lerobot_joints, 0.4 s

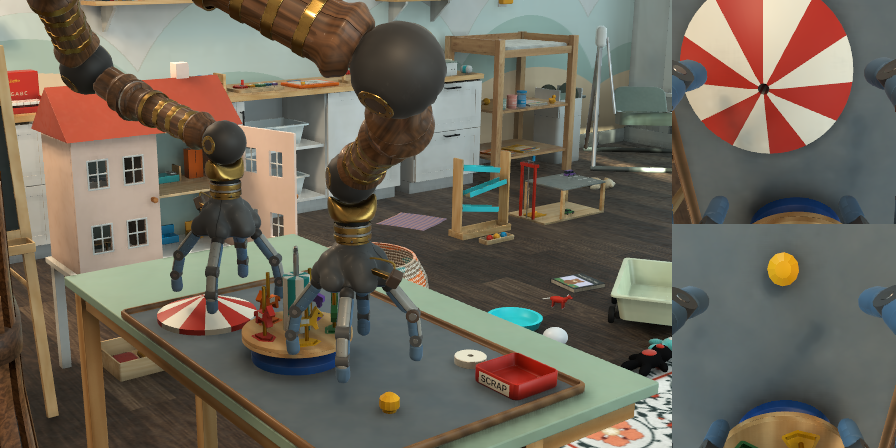R joints 48 68 -129 108 52 -66 -67, 490 -175 82, 0 -2 -100, -82 58 -1, 179, tips 0 -100 179, 99 0 179, 0 99 179, -100 0 179. L joints 70 55 -132 119 38 -79 -58, 404 203 83, -1 1 -100, 58 82 0, 187, tips 0 105 179, 102 0 179, 0 -101 179, -101 0 179. Torso joints 524. Camera -140 -1477 679, 40 88 -26, 91 -42 -1
{"right_j1.pos": 47.5, "right_j2.pos": 67.6, "right_j3.pos": -129.0, "right_j4.pos": 108.5, "right_j5.pos": 52.2, "right_j6.pos": -65.5, "right_j7.pos": -66.7, "right_grip.pos": 92, "right_thumb_x.pos": 0.0, "right_thumb_y.pos": -99.7, "right_thumb_z.pos": 178.6, "right_index_x.pos": 99.3, "right_index_y.pos": -0.1, "right_index_z.pos": 178.8, "right_middle_x.pos": 0.3, "right_middle_y.pos": 99.3, "right_middle_z.pos": 179.3, "right_ring_x.pos": -99.9, "right_ring_y.pos": -0.1, "right_ring_z.pos": 178.7, "left_j1.pos": 70.4, "left_j2.pos": 54.6, "left_j3.pos": -131.5, "left_j4.pos": 118.7, "left_j5.pos": 38.5, "left_j6.pos": -79.3, "left_j7.pos": -57.6, "left_grip.pos": 95, "left_thumb_x.pos": 0.0, "left_thumb_y.pos": 104.9, "left_thumb_z.pos": 178.7, "left_index_x.pos": 101.9, "left_index_y.pos": 0.2, "left_index_z.pos": 179.0, "left_middle_x.pos": 0.2, "left_middle_y.pos": -101.2, "left_middle_z.pos": 178.7, "left_ring_x.pos": -100.8, "left_ring_y.pos": 0.1, "left_ring_z.pos": 178.9, "t1.pos": 523.9}

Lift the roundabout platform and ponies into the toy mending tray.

{"right_j1.pos": 47.6, "right_j2.pos": 67.6, "right_j3.pos": -129.0, "right_j4.pos": 108.6, "right_j5.pos": 52.2, "right_j6.pos": -65.5, "right_j7.pos": -66.6, "right_grip.pos": 92, "right_thumb_x.pos": 0.0, "right_thumb_y.pos": -99.7, "right_thumb_z.pos": 178.3, "right_index_x.pos": 99.5, "right_index_y.pos": -0.1, "right_index_z.pos": 179.2, "right_middle_x.pos": 0.3, "right_middle_y.pos": 99.7, "right_middle_z.pos": 179.2, "right_ring_x.pos": -100.2, "right_ring_y.pos": -0.1, "right_ring_z.pos": 179.0, "left_j1.pos": 64.2, "left_j2.pos": 50.5, "left_j3.pos": -126.5, "left_j4.pos": 115.2, "left_j5.pos": 38.5, "left_j6.pos": -82.6, "left_j7.pos": -56.6, "left_grip.pos": 90, "left_thumb_x.pos": 0.0, "left_thumb_y.pos": 99.3, "left_thumb_z.pos": 179.8, "left_index_x.pos": 93.3, "left_index_y.pos": 0.2, "left_index_z.pos": 180.1, "left_middle_x.pos": 0.2, "left_middle_y.pos": -93.4, "left_middle_z.pos": 179.7, "left_ring_x.pos": -92.8, "left_ring_y.pos": 0.1, "left_ring_z.pos": 180.0, "t1.pos": 523.9}
